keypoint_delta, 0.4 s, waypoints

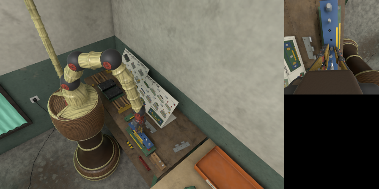R 6 1225 672, 0 100 0, -80 0 -60, 19. Base. Camera 2173, 2 76 65, 100 -3 0

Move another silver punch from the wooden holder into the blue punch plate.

R529456460508499506493499494 B500500500
